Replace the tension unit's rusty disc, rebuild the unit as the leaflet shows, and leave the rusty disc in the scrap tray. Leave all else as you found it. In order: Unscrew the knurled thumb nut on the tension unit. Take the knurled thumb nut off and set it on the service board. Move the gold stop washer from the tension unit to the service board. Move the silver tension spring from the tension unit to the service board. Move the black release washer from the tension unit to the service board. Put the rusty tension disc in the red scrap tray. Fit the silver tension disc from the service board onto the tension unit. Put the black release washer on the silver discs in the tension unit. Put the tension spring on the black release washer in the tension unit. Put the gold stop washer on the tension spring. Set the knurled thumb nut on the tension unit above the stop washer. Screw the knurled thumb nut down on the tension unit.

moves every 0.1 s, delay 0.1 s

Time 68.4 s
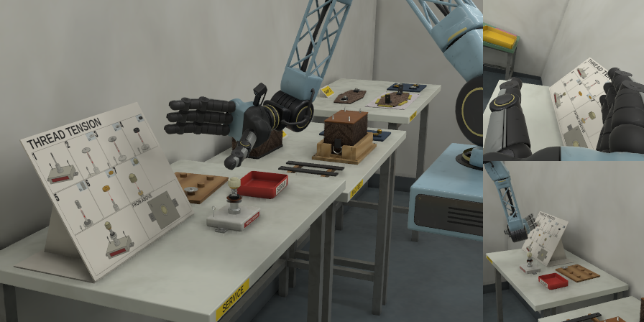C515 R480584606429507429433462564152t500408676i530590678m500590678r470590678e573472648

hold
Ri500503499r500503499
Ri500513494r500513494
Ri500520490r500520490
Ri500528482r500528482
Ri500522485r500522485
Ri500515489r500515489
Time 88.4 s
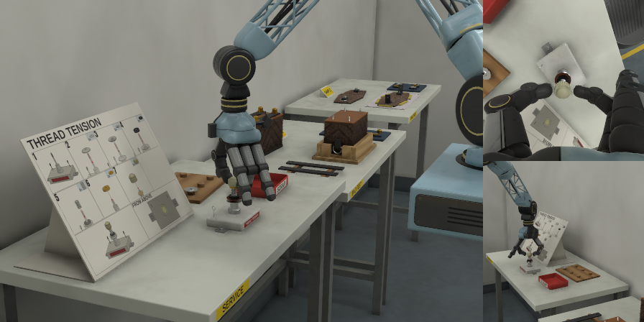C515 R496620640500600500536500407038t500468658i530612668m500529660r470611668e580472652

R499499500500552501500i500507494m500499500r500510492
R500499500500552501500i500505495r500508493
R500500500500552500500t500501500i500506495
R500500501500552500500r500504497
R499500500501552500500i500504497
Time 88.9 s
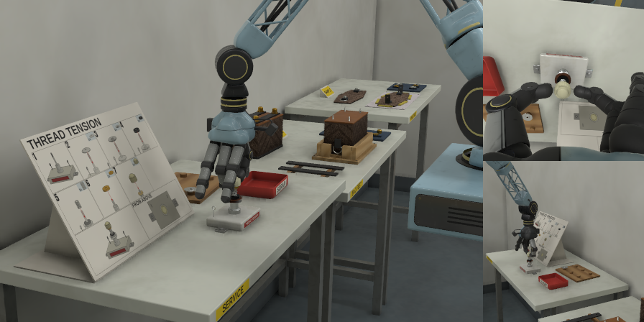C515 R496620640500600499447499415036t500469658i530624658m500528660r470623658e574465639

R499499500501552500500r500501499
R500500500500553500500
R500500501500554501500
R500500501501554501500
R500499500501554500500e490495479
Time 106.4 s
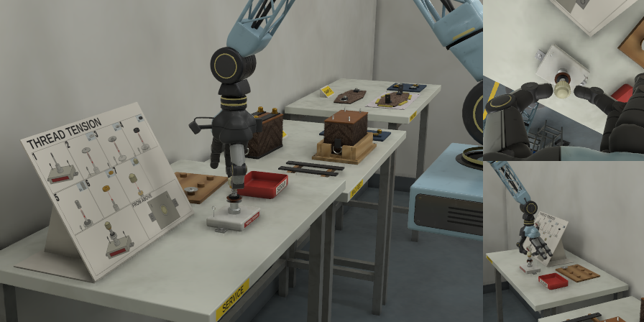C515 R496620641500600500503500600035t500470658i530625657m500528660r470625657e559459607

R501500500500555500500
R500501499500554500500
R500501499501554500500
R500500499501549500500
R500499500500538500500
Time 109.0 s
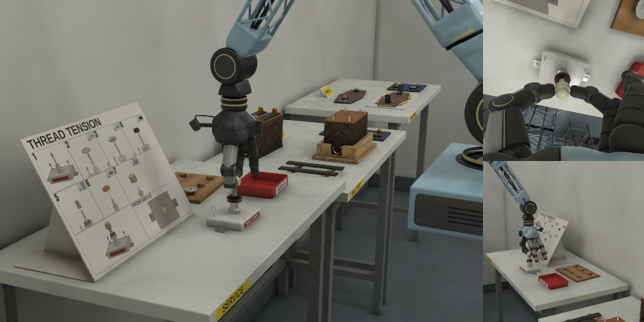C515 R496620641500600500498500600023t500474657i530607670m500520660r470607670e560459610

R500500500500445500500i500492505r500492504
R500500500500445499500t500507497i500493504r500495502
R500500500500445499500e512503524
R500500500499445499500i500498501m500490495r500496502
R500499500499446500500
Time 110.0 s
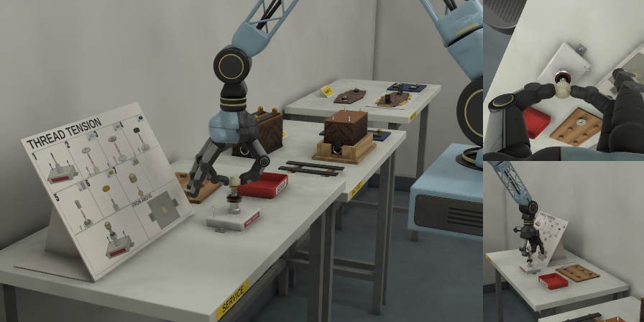C515 R496619640500600500408500461023t500474657i530597676m500521659r470595677e571463632

R501500500499448500500e513509527
R501500500499448499500
R501500500500448499500
R501500500500447499500
R501500500499447499500
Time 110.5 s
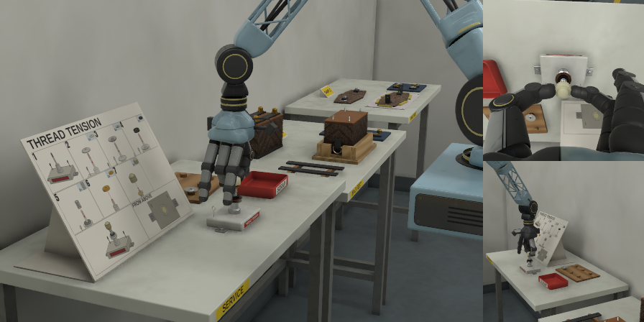C515 R496619640500600500476500403023t500475657i530597676m500521659r470595677e577467644

R501500500499448499500e513516528
R500500500499449500500
R501500500500449500500
R501501500500454500500
R500501500500464500500
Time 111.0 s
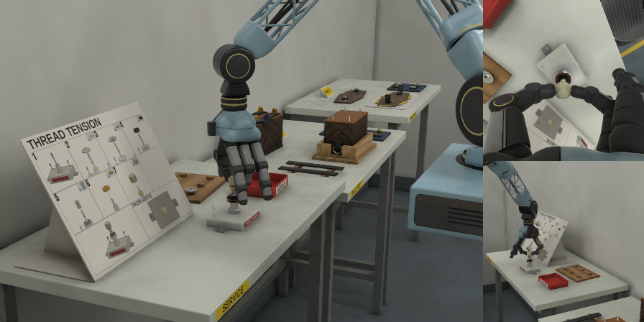C515 R496619640500600500556500417023t500475657i530597676m500521659r470595677e582474655

R500500501499477499500
R500499500500489500500
R500499500500497500500
R501498500
R500498500
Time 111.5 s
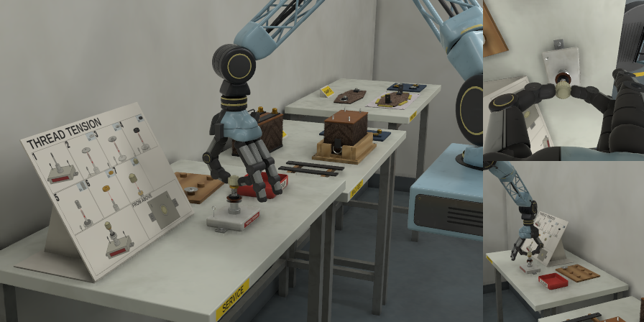C515 R496619640500600500583500444023t500475657i530597676m500521659r470595677e584477660

hold
hold
hold
R500496500
R501492501
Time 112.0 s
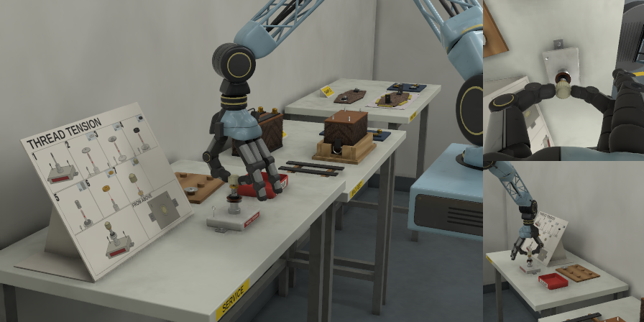C515 R496618640500600500582500443023t500475657i530597676m500521659r470595677e584477659

R502489504500501500500
R502489510e510498503
R499490520500502500500
R496493530500504500500
R492497539500506500500
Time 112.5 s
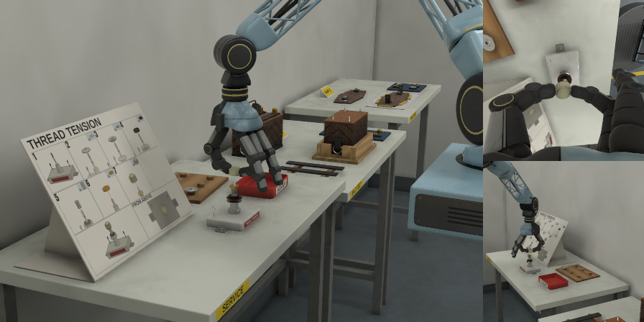C515 R496613646500600500581500441023t500475657i530597676m500521659r470595677e588476661

R488500546500507500500
R485504553500508500500
R483508556500509500500
R481512555501509500500
R480515554501509500500e487530518
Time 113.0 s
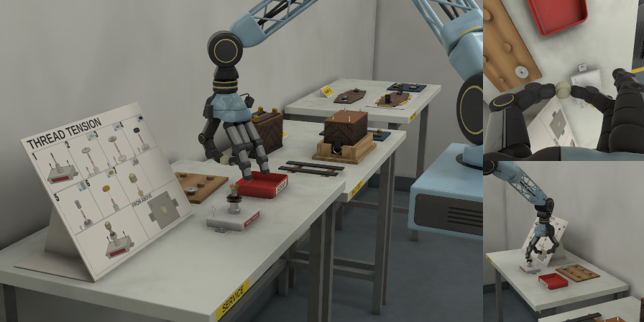C515 R490614668500600499573499432023t500475657i530597676m500521659r470595677e587484667

R479518551501509500500e485533518
R479522549501509501500
R480524541501508501500
R482526533501507500500
R485525522501505500500
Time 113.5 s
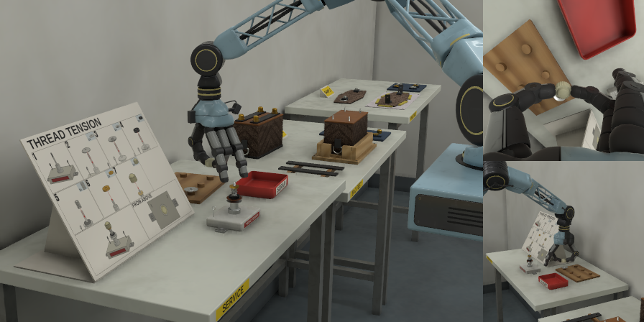C515 R478625695501600498561498421023t500475657i530597676m500521659r470595677e577503677

R489524513502503501500
R493517505
R496511501501501501500
R497505500
hold
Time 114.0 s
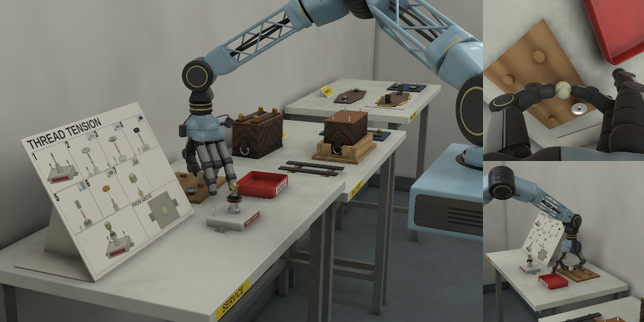C515 R474634700500600500558499418023t500475657i530597676m500521659r470595677e573509678

hold
hold
hold
R499503499
R498505499
R498507499
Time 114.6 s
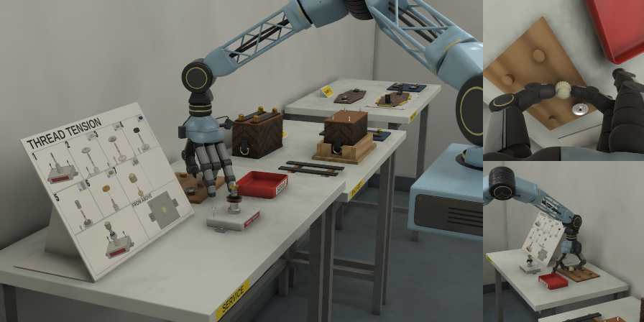C515 R474635700500600500557500418023t500475657i530597676m500521659r470595677e572510678

R500505500
R501503500
hold
hold
Rt500503499m500494498
Rt500500501m500499500
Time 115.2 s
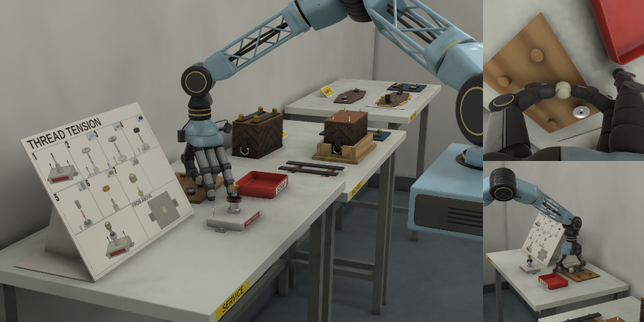C515 R473637700500600500557500418023t500475657i530597676m500521659r470595677e572511679

Rt500499500m500501500
hold
Rt500499499
Rt500499500m500501500
Rt500496500m500503500
Rt500496500m500504500
hold
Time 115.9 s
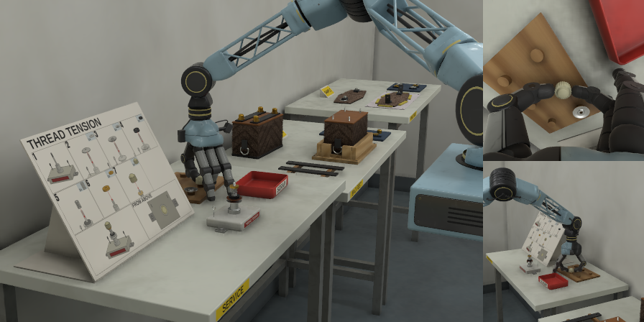C515 R473637700500600500557500418029t500472657i530597676m500524660r470595677e572511679

Rt500499500i500513492r500515492
R500498500t500501500i500517490r500522487
R500494500i500516490r500522486
R500488500i500516489r500515490
R500482500i500512491r500510492
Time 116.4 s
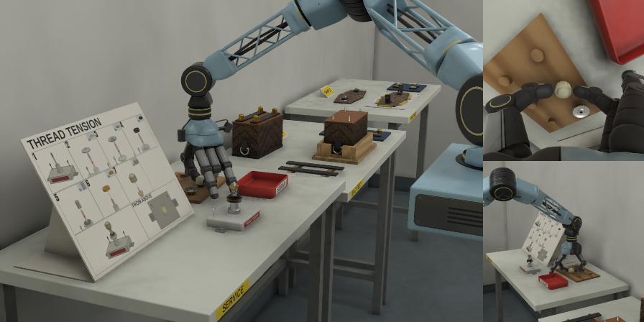C515 R473635700500600500557500418033t500471657i530613666m500527660r470616664e572510678

R500478498500503500500r500506495
R502475494500509500500i500504496r500503497e505483494
R505474486501516500500i500502498r500504496e506477490
R508474477500523500500i500503497e506470484
R511475468500529500500i500505496r500504496e505463478
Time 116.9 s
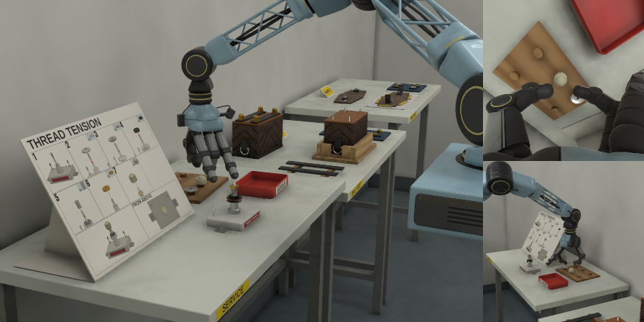C515 R475624696500600500544500410033t500471657i530621660m500527660r470621660e575499674

R513477461500536500500r500503497e504459473
R515481457500540500500i500503497
R515485457500541500500
R515488457500542500500r500503497
R515490457499542500500
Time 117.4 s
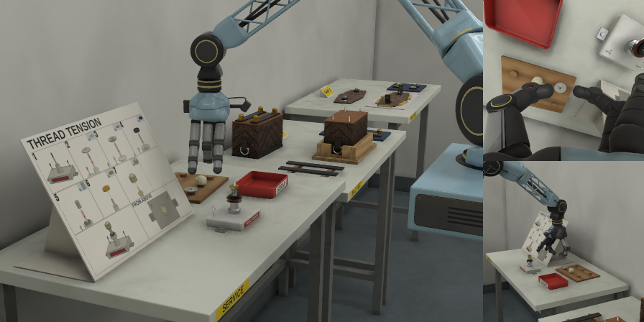C515 R482614676500600501480501402033t500471657i530625657m500527660r470620661e576478657

R516492456499542500500
R516494455500542500500r500503497
R516496453500541500500
R515498456500536500500r500503497
R514501462499529500500r500506494
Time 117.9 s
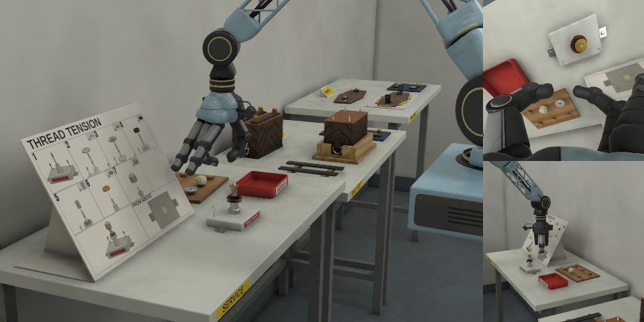C515 R490612653500600501419500441033t500471657i530625656m500527660r470618663e575463637

R511505470499522500500
R509507476499516500500r500507494
R505508484500510500500
R503508492500506499500r500503497
R500505497499503500500r500503497
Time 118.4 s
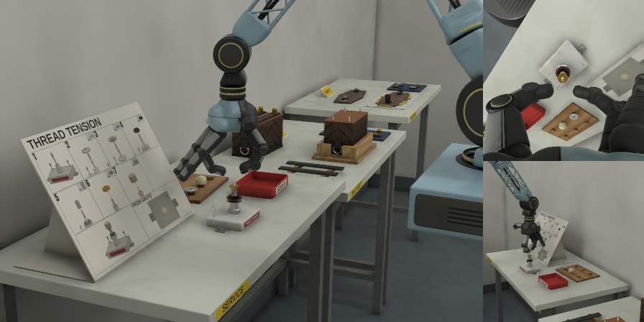C515 R495614641500600500405500470033t500471657i530625656m500527660r470623659e573460629

hold
R501500500500500500500r500505496
hold
Rr500503497
R501502500t500503500m500497500
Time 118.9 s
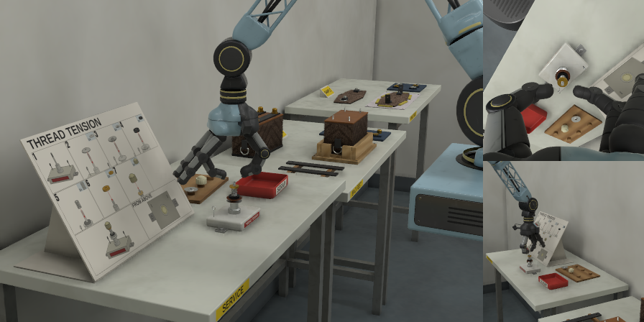C515 R495615640500600500404500472033t500471657i530625656m500527660r470624657e572460629

R501506500t500501500i500499501m500498499r500499501
R501510499t500503499i500495505m500494498r500495504
R501511500t500502501i500500501m500498501r500500499
R500509500t500501500i500499500m500498500r500500499e496505506
R500507500t500504499i500498502m500494498r500497503
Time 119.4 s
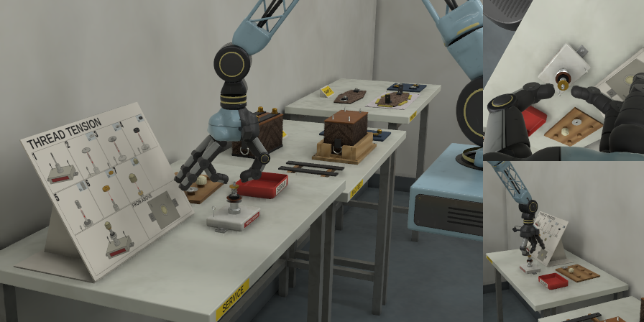C515 R496619640500600500404500472026t500473657i530623659m500523659r470621659e571462630

R500505500t500499500i500502498m500501500r500502499
Rt500500501m500502501
hold
Ri500504496
hold
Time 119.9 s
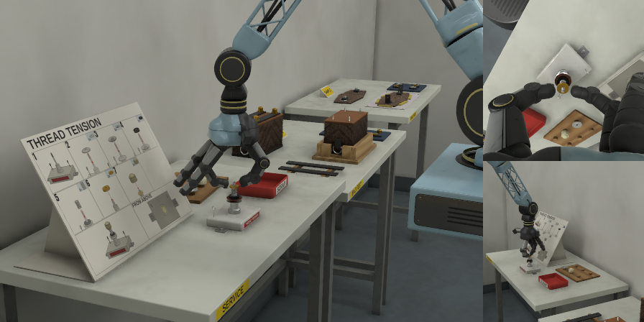C515 R496621640500600500404500472026t500474658i530622660m500523660r470624657e570463632

Rt500502500i500503497m500499500
Rt500506499m500495500
Ri500503497
Rt500505500m500495500
Rt500503500m500495500
Rt500503500m500495500
Rt500498500m500500501
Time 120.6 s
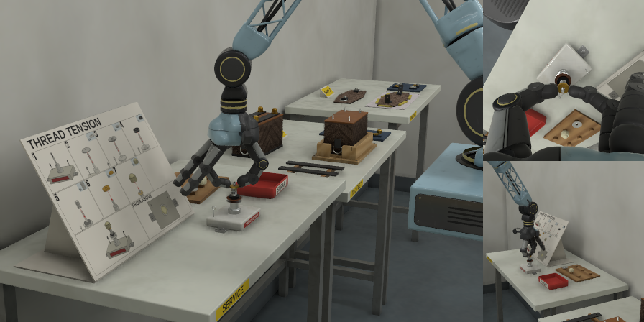C515 R496621640500600500404500472015t500479658i530621661m500517660r470624657e570463632

Rt500501498i500503497m500497498r500499501
Rt500503497i500499500m500494496r500494505
Rt500504498i500497503m500494497r500493506
Ri500496503m500494497r500493506
R500496500t500505498i500497502m500493497r500492506
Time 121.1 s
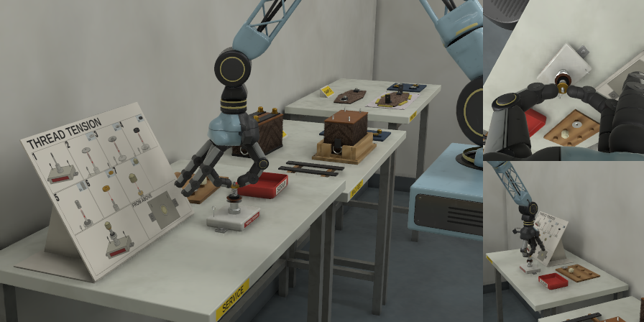C515 R496621640500600500404500472013t500479657i530617664m500516659r470620661e570463632

R500492500i500496503m500492497r500492506
R500487500t500506497i500493505m500491496r500493505
R501484500i500492505r500492505
R503484502500502500500
R506487505500503500500t500507497i500495503m500490495r500494504
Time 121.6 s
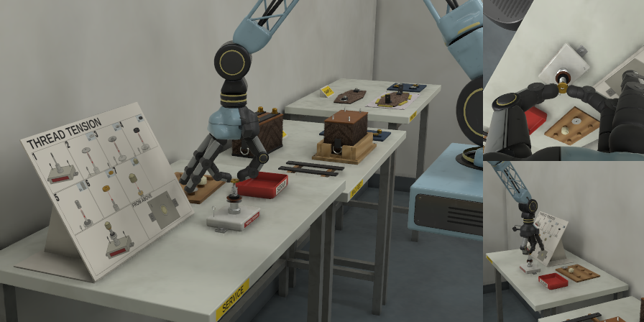C515 R496615640500600500404500472013t500480658i530608670m500516660r470608670e573460629

R508490513500506500500i500494503r500493504
R508492522500510500500
R506493533500514500500i500495503r500497501
R503496542500518500500i500495502r500497501
R499500550500524500500
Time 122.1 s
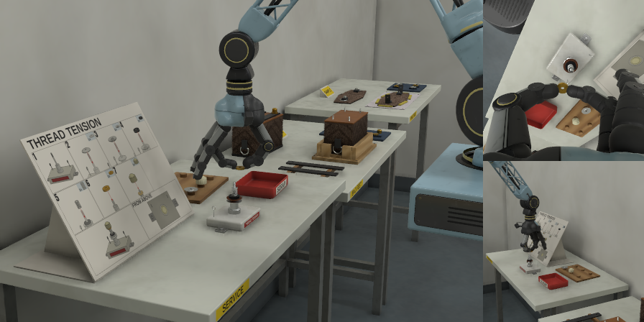C515 R499611651500600500401500488013t500480658i530601674m500516660r470600674e577459631

R497503554500528500500r500496502
R494505557500531500500i500497501r500496502
R492507558500533500500
R489509557501535500500e484522520
R488511556501535500500
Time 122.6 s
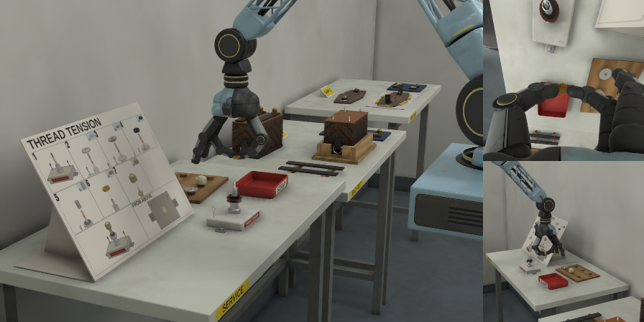C515 R496613679500600499408501540013t500480658i530595676m500516660r470596676e571468641

R486513555501534500500
R484516554502533501500
R482519550502531501500
R481521545501528501500
R481523537501523500500
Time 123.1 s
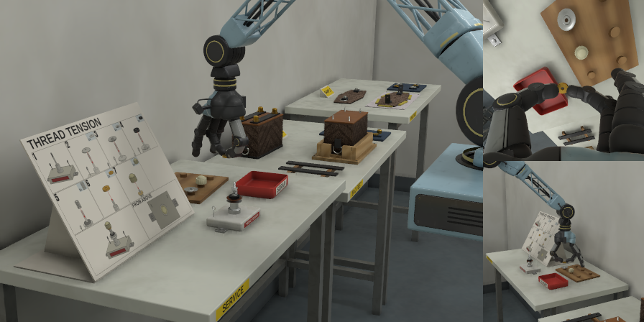C515 R488621706500600499446501584013t500480658i530595676m500516660r470595676e560484651

R482524530501519500500
R484523519502514500500
R487520511502510501500
R490515504501506501500
R494509500501504501500
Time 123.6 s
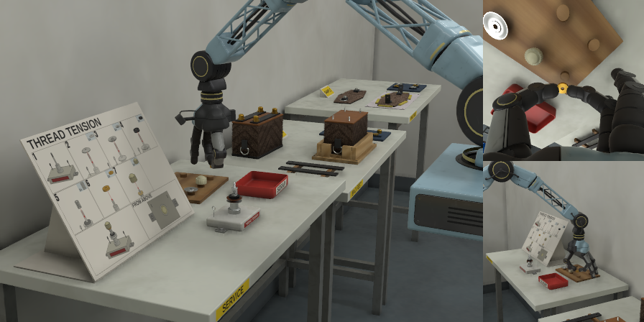C515 R480632718501600500472501596013t500480658i530595676m500516660r470595676e551497655

R497504499
hold
hold
hold
R500502500
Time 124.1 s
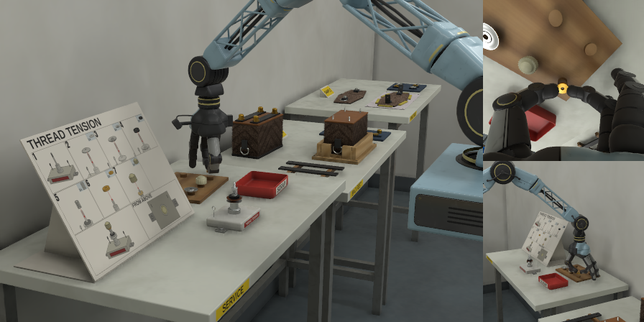C515 R479634717500600500474500597013t500480658i530595676m500516660r470595676e550498655

R499505499
R499507499
R500506499
R500505500
R500504500
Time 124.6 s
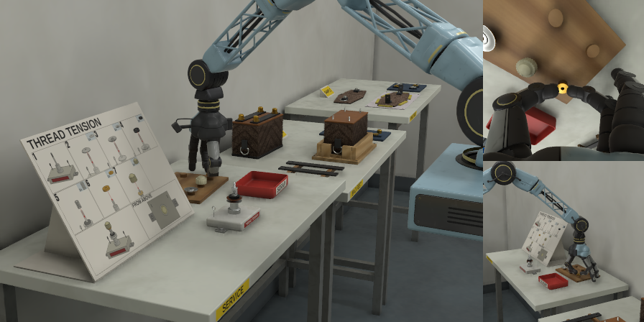C515 R479636717500600500474500596013t500480658i530595676m500516660r470595676e549499655

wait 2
Rt500505497m500493497r500499500
Rt500502499m500497499
Rt500499500m500501500r500501500
Rr500501500
Rt500498500
Rt500498500m500502500
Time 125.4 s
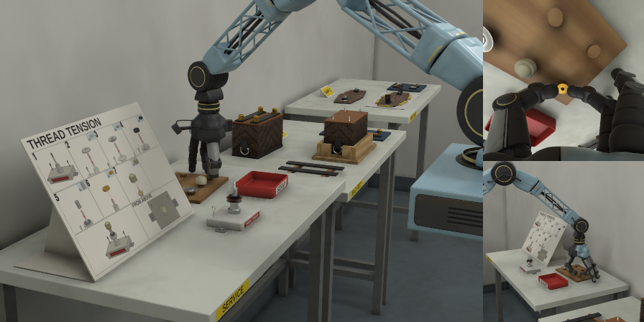C515 R479637717500600500474500596014t500479658i530595676m500516660r470596676e549499655

Rt500496500i500502499m500504500r500502499
Rt500496500i500515492m500506500r500515492
Ri500520489r500521487
Ri500520488r500520487
Ri500516489r500515489
Ri500511492r500510492
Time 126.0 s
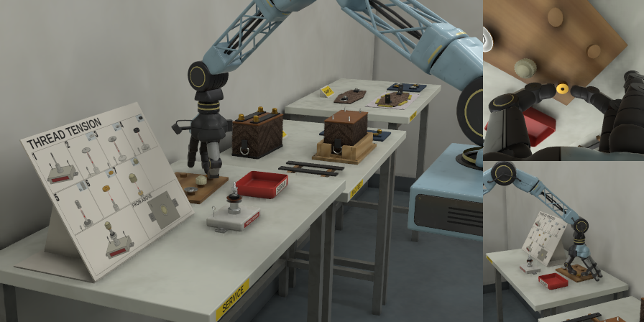C515 R479637717500600500474500596024t500475658i530615665m500522660r470616664e549499655

Ri500507494r500506495
R500496500
R501493500i500503497r500502498
R503489500500498500500
R506487499500496500500i500504496
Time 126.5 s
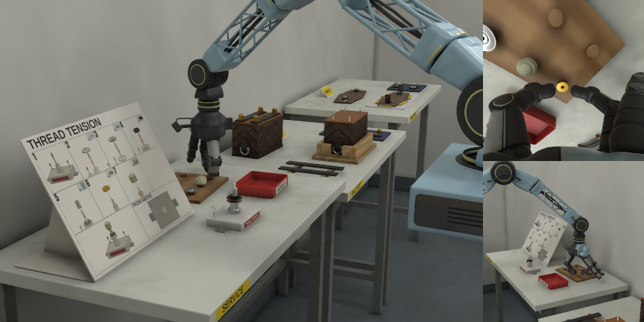C515 R479635717500600500473500596025t500474658i530622660m500523660r470623659e550498655

R510482495500493500500r500503497
R513478489499490500500i500504496
R516477479499486500500i500503497
R518477471499482500500
R519477461500476499500e525465485
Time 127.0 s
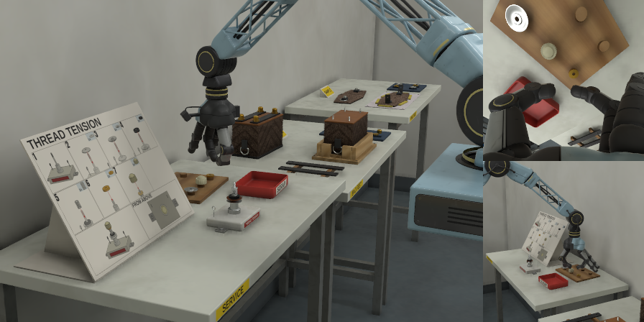C515 R486625710499600500454500589025t500474658i530621660m500523660r470622659e558486651

R518478454500471499500
R517482449499468499500i500503497
R515485446499467499500
R514487444499466499500
R512489444499465499500i500503497
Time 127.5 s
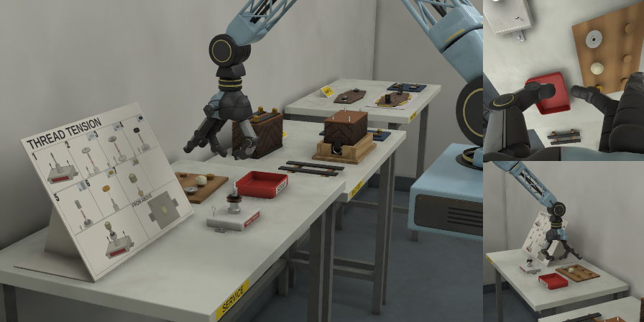C515 R495616684500600501414499551025t500474658i530620661m500523660r470622659e570469641

R511491444499466499500
R508494443499467499500i500503497
R506496443499469499500i500503497
R503499446499472499500i500503497
R500501453499477500500i500503497
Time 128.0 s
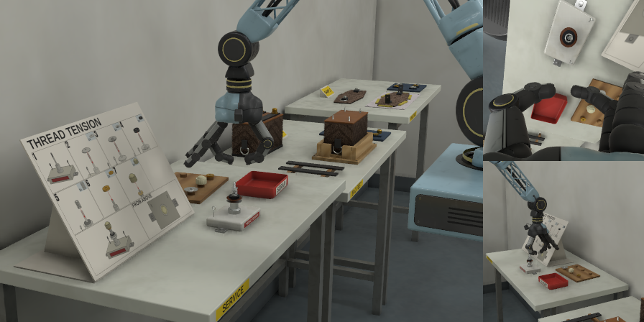C515 R499612656500600501400500496025t500474658i530617663m500523660r470622659e576460632

R498504459499482499500i500503497
R494506468499486500500i500504496e495502499
R491509477499490500500
R492511487499494500500i500506495
R494512494
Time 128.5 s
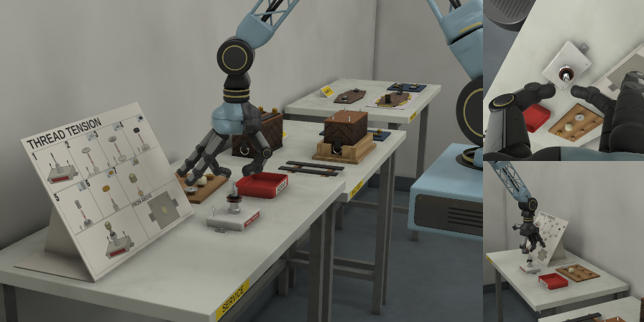C515 R496616641500600500404500473025t500474658i530616665m500523660r470622659e573460630

R497515498500499500500
R499518501i500505496
R500516501i500505496
R500513500i500505496
R500508500i500505496
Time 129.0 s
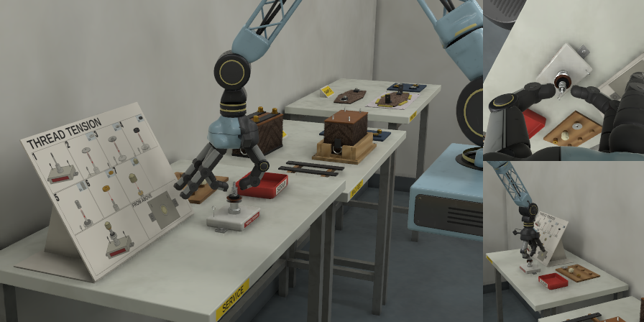C515 R496624640500600500404500472025t500474658i530622660m500523660r470622659e568464632

R501506500
hold
hold
R500500500i500502498
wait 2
Rt500504500i500502498m500497500r500502498
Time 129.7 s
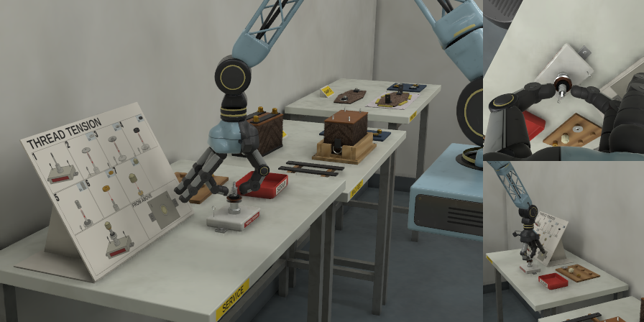C515 R496625640500600500404500472025t500474658i530623659m500523660r470622659e567465633

Rt500505500m500495500
Rt500505500
Rt500504500m500495500
Rt500503500m500495500
Rt500503500m500495500
Rt500504500m500495500
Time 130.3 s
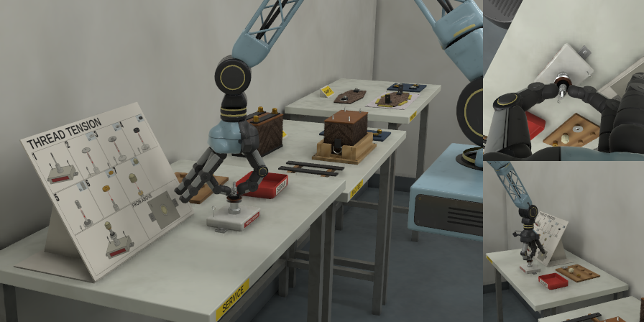C515 R496625640500600500404500472012t500480658i530622660m500516660r470621660e567465633

Rt500500499m500499499
Rt500501498i500501499m500497497r500502498
Rt500502497i500497502m500494496r500498502
R500498500t500504497i500493506m500493496r500494505
R500494500t500504498i500492506m500493497r500492506
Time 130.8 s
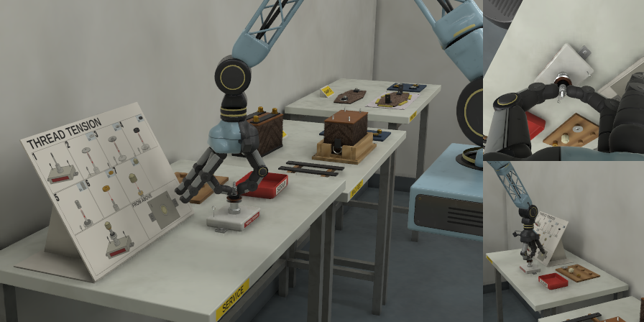C515 R496625640500600500404500472009t500481657i530618663m500514659r470620662e567465632

R500489500i500494504r500491506
R500485500i500495503r500493505
R500482500t500504499i500493504r500492505
R500480500i500492505r500492505
R502482500i500492505
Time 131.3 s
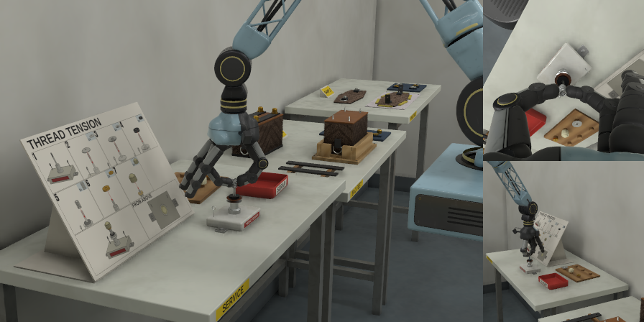C515 R496619640500600500404500472009t500481657i530607670m500513659r470608670e571461630

R504486502499501500500i500493504m500493497r500495503
R508490508499504500500i500496502r500496502
R511491516500507500500
R510492525500510500500i500498501r500497501
R507494535500513499500i500498501r500497501
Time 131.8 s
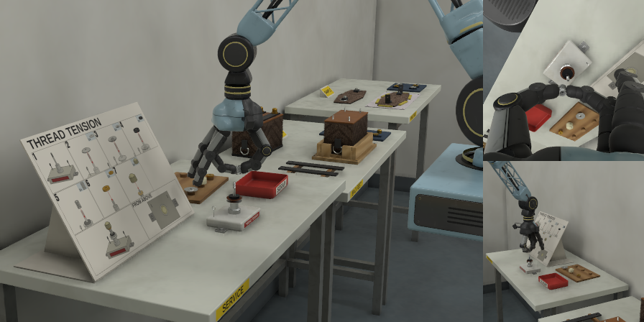C515 R499612645500600500402500478009t500481657i530600675m500513659r470600674e577458629

R502497543500516499500
R497499546500519500500r500496501
R493500545500520500500
R491501544500520500500e493513517
R489503542501520500500e491514516
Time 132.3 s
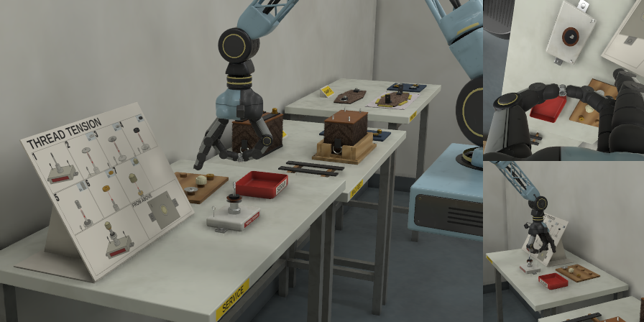C515 R498611666501600499400501509009t500481657i530598675m500513659r470595676e575463637

R489504539501521500500
R487504537501521500500
R486505536501520501500
R486505536501520501500
R486506535501520500500
